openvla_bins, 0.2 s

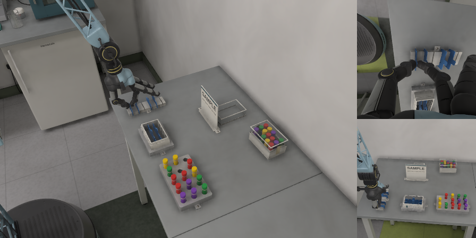R -211 -68 1341, 18 68 71, 90 -41 15, 0, tips 0 -12 176, 30 122 160, 0 10 179, -30 123 158. Base. Camera 910, -5 -73 -68

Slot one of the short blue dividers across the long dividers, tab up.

128 128 128 128 128 128 1 128 132 125 128 123 133 128 121 124 128 122 132 128 128 128
